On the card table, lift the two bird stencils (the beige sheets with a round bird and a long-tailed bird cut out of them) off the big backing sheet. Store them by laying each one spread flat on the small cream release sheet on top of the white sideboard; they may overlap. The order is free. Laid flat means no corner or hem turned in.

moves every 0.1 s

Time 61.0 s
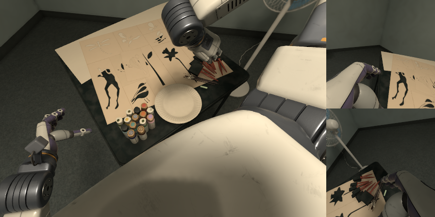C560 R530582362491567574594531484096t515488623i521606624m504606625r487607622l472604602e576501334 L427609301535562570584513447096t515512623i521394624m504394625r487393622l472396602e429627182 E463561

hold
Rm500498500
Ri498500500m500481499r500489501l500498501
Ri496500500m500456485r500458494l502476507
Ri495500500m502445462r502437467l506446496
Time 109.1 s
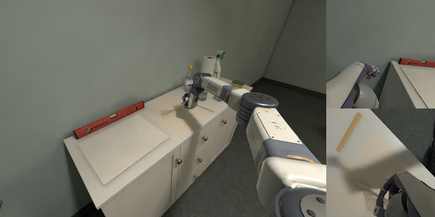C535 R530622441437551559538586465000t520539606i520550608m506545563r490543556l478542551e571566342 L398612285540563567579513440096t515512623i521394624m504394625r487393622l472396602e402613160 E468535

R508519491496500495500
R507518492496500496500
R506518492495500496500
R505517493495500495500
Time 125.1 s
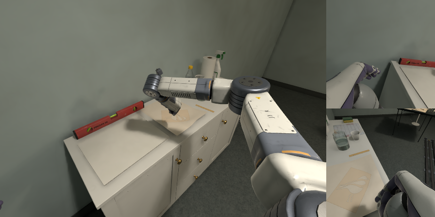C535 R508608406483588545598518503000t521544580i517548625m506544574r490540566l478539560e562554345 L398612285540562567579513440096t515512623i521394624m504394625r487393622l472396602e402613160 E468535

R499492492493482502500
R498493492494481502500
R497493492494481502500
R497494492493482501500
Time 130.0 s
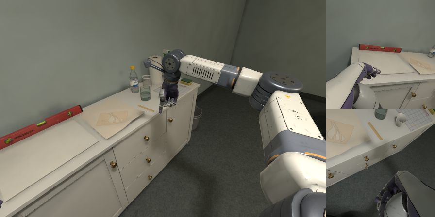C535 R497594382475583449512554583000t521544580i517548625m506544574r490540566l478539560e577549341 L398612285541562567579513440096t515512623i521394624m504394625r487393622l472396602e402613160 E468535

R501500500 B467434482
B467432482
B467430482
B467428482
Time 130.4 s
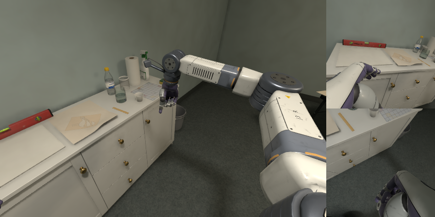C535 R497594382475583449512554583000t521544580i517548625m506544574r490540566l478539560e572549340 L398612285540563567579513440096t515512623i521394624m504394625r487393622l472396602e399613159 E468535

B468428481
B469426480
B470425481
B470425481
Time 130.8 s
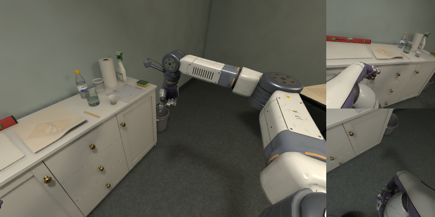C535 R497594382475583449512554583000t521544580i517548625m506544574r490540566l478539560e577549341 L398612285540563567579513440096t515512623i521394624m504394625r487393622l472396602e402613160 E468535

B471425481
B473425481
B475425481
B476427482
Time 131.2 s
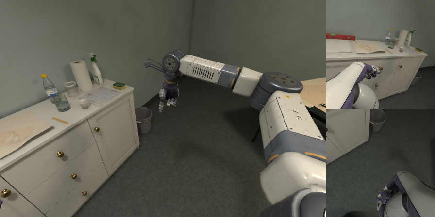C535 R497594382475583449512554583000t521544580i517548625m506544574r490540566l478539560e572549340 L398612285540563567579513440096t515512623i521394624m504394625r487393622l472396602e399613158 E468535

B477428482
B479430483
B480431483
B481432483
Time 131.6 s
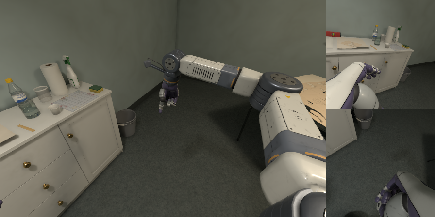C535 R497594382475583449512554583000t521544580i517548625m506544574r490540566l478539560e572549340 L398612285540563567579513440096t515512623i521394624m504394625r487393622l472396602e399613158 E468535

B483434483
B485437484
B486440486
B487444487
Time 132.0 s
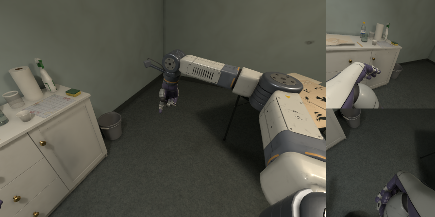C535 R497594382475583449512554583000t521544580i517548625m506544574r490540566l478539560e573549340 L398612285540563567579513440096t515512623i521394624m504394625r487393622l472396602e399613158 E468535

B488448487
B490451487
B491453488
B492457490
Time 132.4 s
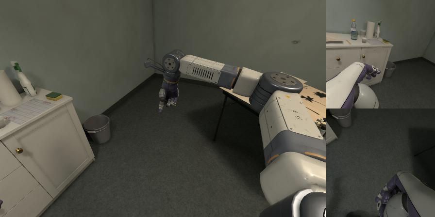C535 R497594382475583449512554583000t521544580i517548625m506544574r490540566l478539560e574549340 L398612285540563567579513440096t515512623i521394624m504394625r487393622l472396602e400613158 E468535

B493461491
B495466492
B495471493
B496475494
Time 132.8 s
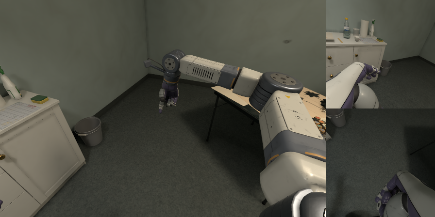C535 R497594382475583449512555583000t521544580i517548625m506544574r490540566l478539560e575549340 L398612285540563567579513440096t515512623i521394624m504394625r487393622l472396602e401613159 E468535

B497479495
B498484496
B498489497
B499493498
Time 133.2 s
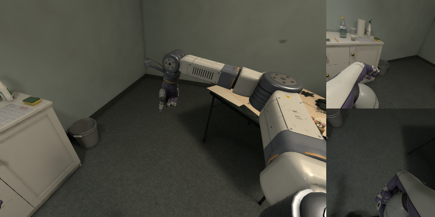C535 R497594382475583449512554583000t521544580i517548625m506544574r490540566l478539560e576549340 L398612285540563567579513440096t515512623i521394624m504394625r487393622l472396602e402613159 E468535

hold
B500497499
B499493498
B498488497
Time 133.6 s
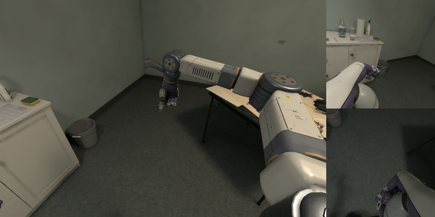C535 R497594382476583450512554583000t521544580i517548625m506544574r490540566l478539560e577549341 L398612286541562567579513440096t515512623i521394624m504394625r487393622l472396602e402613160 E468535

B497483496
B497478495
B497473493
B496469492
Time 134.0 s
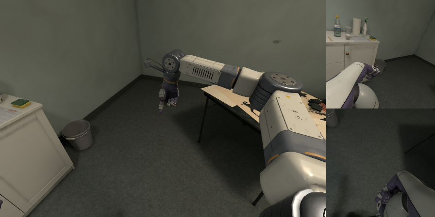C535 R497594382475583450512554583000t521544580i517548625m506544574r490540566l478539560e575549340 L398612285540562567579513440096t515512623i521394624m504394625r487393622l472396602e401613159 E468535

B495465491
B496461491
B496457490
B495453489
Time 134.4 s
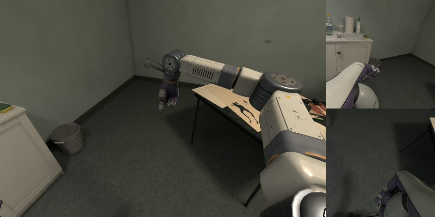C535 R497594382475583449512554583000t521544580i517548625m506544574r490540566l478539560e574549340 L398612285540562567579513440096t515512623i521394624m504394625r487393622l472396602e401613158 E468535

B495449487
B495445486
B495442486
B496438485
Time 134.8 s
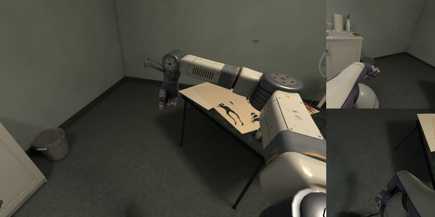C535 R497594382475583450512554583000t521544580i517548625m506544574r490540566l478539560e573549339 L398612286540562567579513440096t515512623i521394624m504394625r487393622l472396602e400613158 E468535

B497435484
B497432483
B497430483
B498427482
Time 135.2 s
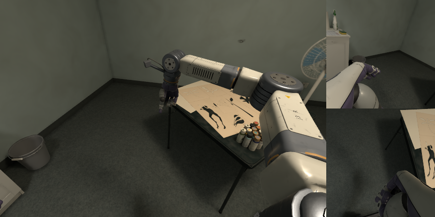C535 R497594382475583449512554583000t521544580i517548625m506544574r490540566l478539560e577549340 L398612285541562567579513440096t515512623i521394624m504394625r487393622l472396602e402613160 E468535

B499426482
B500423482
B502422481
B503422481
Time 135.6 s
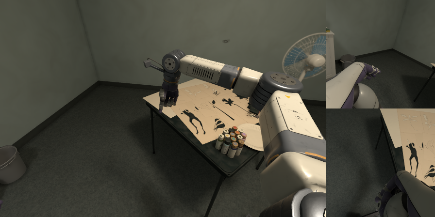C535 R497594382475583449512554583000t521544580i517548625m506544574r490540566l478539560e572549339 L398612285540563567579513440096t515512623i521394624m504394625r487393622l472396602e399613157 E468535

B503420481
B504420481
B506419480
B507421480
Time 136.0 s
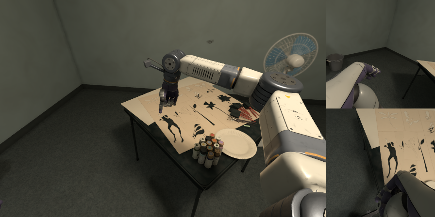C535 R497594382475583450512554583000t521544580i517548625m506544574r490540566l478539560e572549339 L398612285540563567579513440096t515512623i521394624m504394625r487393622l472396602e399613157 E468535

B508421481
B508422481
B509423481
B511424481
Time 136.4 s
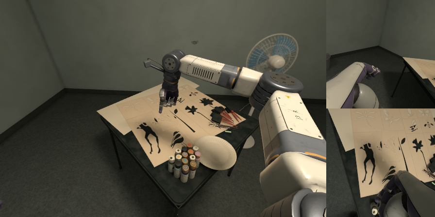C535 R497594382475583450512554583000t521544580i517548625m506544574r490540566l478539560e573549339 L398611286540562567579513440096t515512623i521394624m504394625r487393622l472396602e399613157 E468535

B512426482
B512428483
B512430483
B513433483
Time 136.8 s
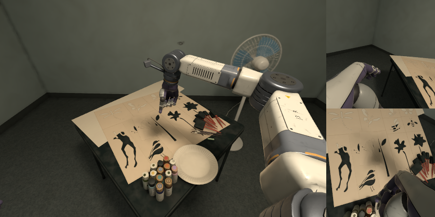C535 R497594382475583449512554583000t521544580i517548625m506544574r490540566l478539560e576549340 L398612285540563567579513440096t515512623i521394624m504394625r487393622l472396602e402613160 E468535

B514436484
B513439485
B513442486
B513446486
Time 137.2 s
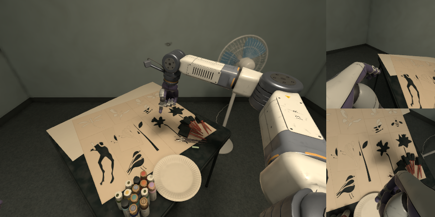C535 R497594382475583449512554583000t521544580i517548625m506544574r490540566l478539560e574549339 L398611285540563567579513440096t515512623i521394624m504394625r487393622l472396602e400613157 E468535

B513449487
B513452488
B512457489
B510461490
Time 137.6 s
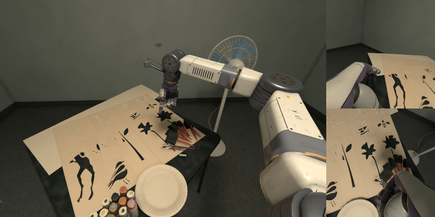C535 R497594382475583449512555583000t521544580i517548625m506544574r490540566l478539560e574549339 L398612285540563567579513440096t515512623i521394624m504394625r487393622l472396602e401613157 E468535

B510465491
B510469492
B508474493
B506478494
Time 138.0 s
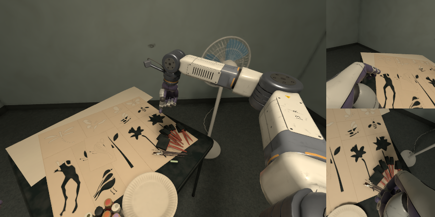C535 R497594382475583449512555583000t521544580i517548625m506544574r490540566l478539560e575549339 L398612285540563567579513440096t515512623i521394624m504394625r487393622l472396602e401613158 E468535

B506483495
B505487497
B502491498
hold
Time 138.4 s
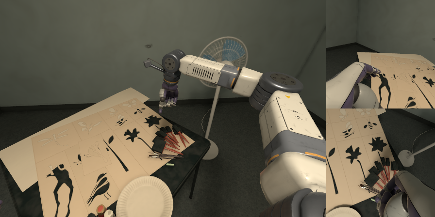C535 R497594382475583449512555583000t521544580i517548625m506544574r490540566l478539560e576549340 L398612285540563567579513440096t515512623i521394624m504394625r487393622l472396602e402613159 E468535

hold
hold
hold
hold
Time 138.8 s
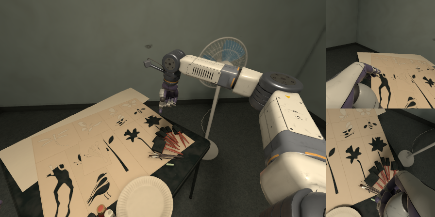C535 R497594382475583449512554583000t521544580i517548625m506544574r490540566l478539560e577549341 L398612285540562567579513440096t515512623i521394624m504394625r487393622l472396602e402613160 E468535

hold
hold
hold
E501500
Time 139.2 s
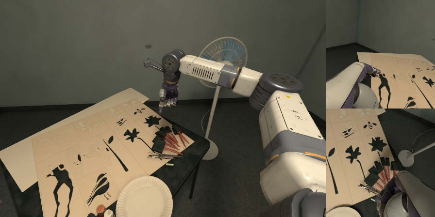C535 R497594382475583449512554583000t521544580i517548625m506544574r490540566l478539560e576549341 L398612285540563567579513440096t515512623i521394624m504394625r487393622l472396602e402613160 E468535

E515507
E542520
E574536
E594546
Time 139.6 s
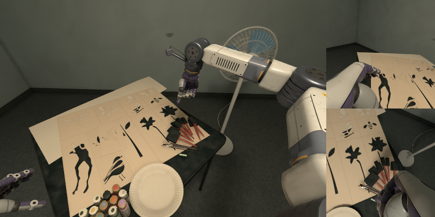C540 R524592381467583455526554580000t521544580i517548625m506544574r490540566l478539560e595547326 L410610303552563559567513427096t515512623i521394624m504394625r487393622l472396602e392611179 E478540

E593545
E569533
hold
hold
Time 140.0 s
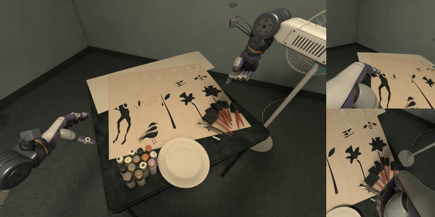C547 R565589370456583465547554569000t521544580i517548625m506544574r490540566l478539560e618545298 L433607326565563542545513412096t515512623i521394624m504394625r487393622l472396602e382608211 E494547

hold
hold
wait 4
Li501500500r500513502l500503502
Li502500500m501500500r501546492l502524507
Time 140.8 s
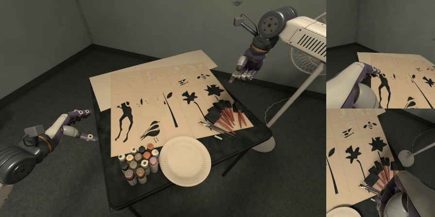C548 R567589369455583466548554569000t521544580i517548625m506544574r490540566l478539560e619544296 L435607328566563541543513411096t515512623i521394624m504394625r487396622l472396603e382608214 E495548

Li502500500m502500500r502561468l506556494
Lr502549450l507561465
Lr502521458l504538454
Ll501509465
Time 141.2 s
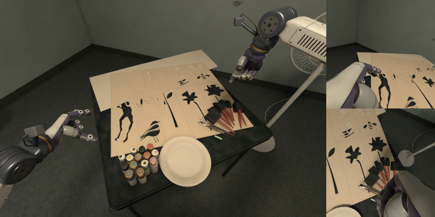C548 R567589369455583466548554569000t521544580i517548625m506544574r490540566l478539560e619544296 L435607328566563541543513411096t515512623i523394624m506394625r490460576l479463575e382608214 E495548

Ll500500488
Lt500498501i501503501m500502500r500500494l501499495
R494505502500501500500 L501502503498498499500t500490501i501508501m500510500
R486512505501503500500 L504504507496496498500m500505500
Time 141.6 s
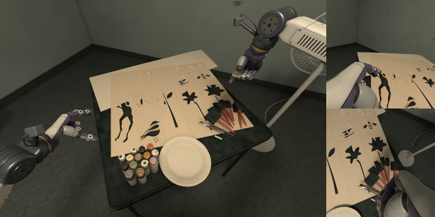C548 R567590369455583466549554568000t521544580i517548625m506544574r490540566l478539560e619545296 L435607328566563541544512411096t515509624i524398625m506397625r490460567l479461560e382609214 E495548

R478520509501505501500 L506507513493493496500i500505500m500505500
R474523511502507501500 L508510517491490495500t500497500
R471525511502508501500 L510512520489488494500t499500500i500501500m500503500
R471525511502507501500 L511513521488487494500
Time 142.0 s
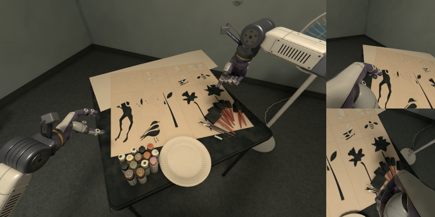C548 R556598373451583472554553565000t521544580i517548625m506544574r490540566l478539560e614548301 L438611334565563542555499417084t515502624i524403625m506402625r490460566l479461560e389617225 E495548

R471525511502507501500 L511512521488486494500t500501500
R470525511502507501500 L511513521488486494500
R470526511502507501500e482508515 L511512522488487494500
R471526511502507501500e481506515 L511513522487487494500
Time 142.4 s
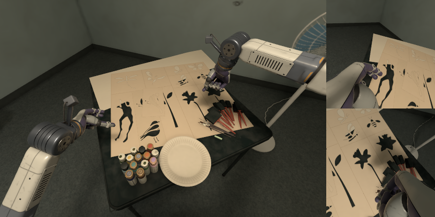C548 R546607377448583478559553561000t521544580i517548625m506544574r490540566l478539560e607552307 L442615342563564544568482429084t515503624i524404625m506403625r490460566l479461560e401625240 E495548

R471525511502508501500e480509514 L512512522487487494500
R471525511502508501500e478511514 L512513521488487494500
R470525511502507501500 L511512521488487494500e527501532
R471526510502507501500 L511513521488487494500e526502533
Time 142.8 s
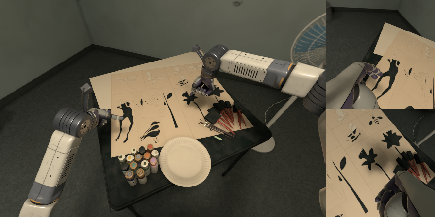C548 R534619382445582485564552556000t521544580i517548625m506544574r490540566l478539560e598557313 L447621351561566543577465446084t515503624i524404625m506403625r490460566l479461560e412627253 E495548

R470526511502507501500 L511513522488486494500
R470524512502507501500 L511512522488486494500
R471525511502507501500e471511511 L511513521488487494500e520493530
R471525510503508501500 L511512521488487494500e512488530
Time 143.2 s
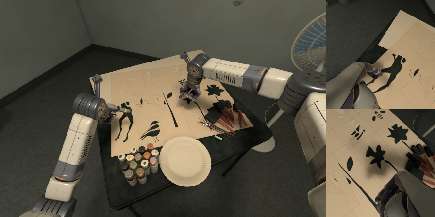C548 R522628387443582493568552551000t521544580i517548625m506544574r490540566l478539560e587561318 L451626359559569543581450469084t515503624i524404625m506403625r490460566l479461560e422626266 E495548

R470525510503508501500 L511512522488487494500e508485531
R470525511502507501500 L511512522488487493500e508484530
R471526511502507501500 L511513522487487494500e508483530
R472526511502507501500 L511512521488487494500e508482529
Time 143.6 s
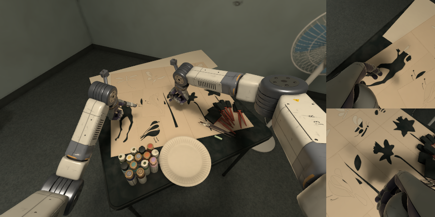C548 R508639392441581502573552545000t521544580i517548625m506544574r490540566l478539560e574567322 L456632369557571542579439497084t515503624i524404625m506403625r490460566l479461560e425620278 E495548

R476526508502506500500 L511512521488487494500e509481528
R482523507501504500500 L510512521488487493500e509479527
R487522504 L509512518489488494500e508480524
R491522504 L507513515491489495500e504482519
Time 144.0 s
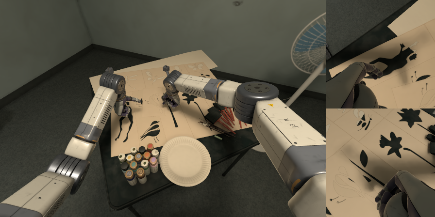C548 R500649396441581506575552541000t521544580i517548625m506544574r490540566l478539560e562573322 L460637378556573540572433521084t515503624i524404625m506403625r490460566l479461560e429611289 E495548

R493522502501501500500 L506516512494493497500e501486514
R493522502 L505520511e498489510
R495519501 L503524510e499494505
R498514501 L502524508
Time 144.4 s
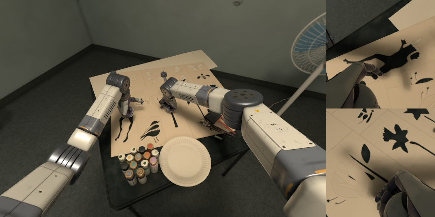C548 R497657396441580507575552540000t521544580i517548625m506544574r490540566l478539560e555578321 L463644382555574539568433530084t515503624i524404625m506403625r490460566l479461560e429607294 E495548

R500510501 L502520505
R500508501 L502515502
R500506500 L501511501
L500510501
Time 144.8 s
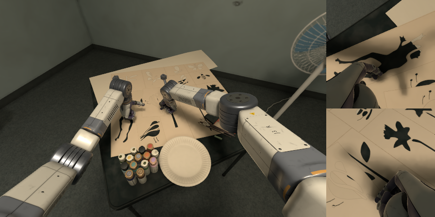C548 R497661397441580508576552541000t521544580i517547624m506544574r490540566l478539560e553581320 L463652384555573539568433529084t515503624i524404625m506403625r490460566l479461560e431607294 E495548

R499503499 L500507500
hold
L500501500
Ri500503501
hold
L500502501m500499500
R498503499i499504501 L500503501
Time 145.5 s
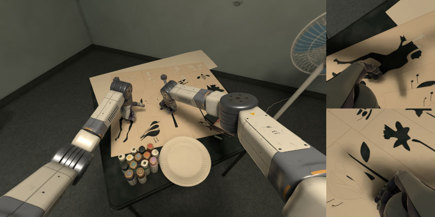C548 R497662397441580508576551541000t521544580i518547624m506544574r490540566l478539560e553581321 L463653384555574539568433529083t515503624i524404625m506405625r490460566l479461560e431608294 E495548

R498505499 L500504501
Ri499503501 L501505501
R498506499i499502501 L502506501
L504506502m501497501
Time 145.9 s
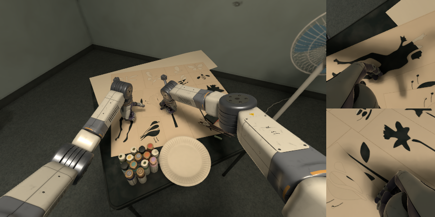C548 R498662398441580508576551541000t521544580i518545623m506544574r490540566l478539560e553581321 L463654385555574539569434529082t515503624i524405625m506406625r490460566l479461560e431607294 E495548

Ri499504501 L506506503
Ri499506501 L508506504i499499500m501496501
L509506505
Ri499505502 L510506505
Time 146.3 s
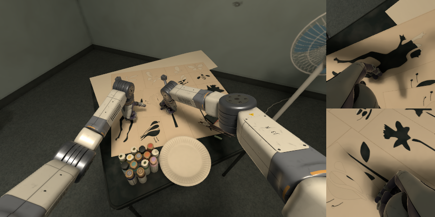C548 R498662398441580508576551541000t521544580i518546623m506544574r490540566l478539560e553581321 L465654385554575539569435530084t515503624i523403625m507404625r490460566l479461560e433607295 E495548

Ri499504502 L510506505
Ri499502501 L510507505i501501500m499498501
Ri499500500 L511507505
Ri500499500 L512508505m499501502
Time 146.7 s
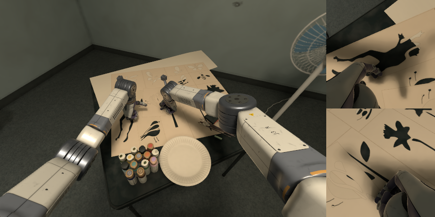C548 R498662398441580508576551541000t521544580i518545623m506544574r490540566l478539560e553581321 L466653386553575538570435530086t515503624i524404625m507400624r490460566l479461560e435605297 E495548

Ri500498499 L512508505m499502503
Ri500498499 Lm499504503
L510509504
Ri500498500 L509509504m499507503
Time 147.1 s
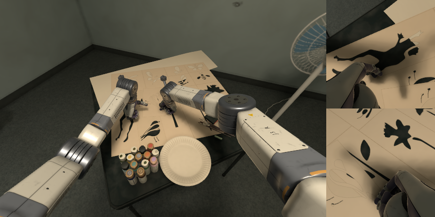C548 R497663397441580508576551541000t521544580i518542622m506544574r490540566l478539560e552582321 L467653387552576538571436531086t515503624i524404625m507399624r490460566l479461560e436605298 E495548

Ri500498499 Lm499508504
Lm499509504
Ri500500499 Lm499510504
Ri499506503 Lm499509502
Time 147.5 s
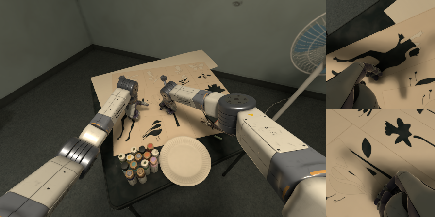C548 R497663397441581508576551541000t521544580i519541621m506544574r490540566l478539560e552581320 L468654387553575538570435530081t515503624i524405625m506408627r490460566l479461560e436605297 E495548

R501503502i499507504
R500504502i499506503 Lm499500500
Ri499507503 Li499500500m500496499
Ri499506502 Lm501495498
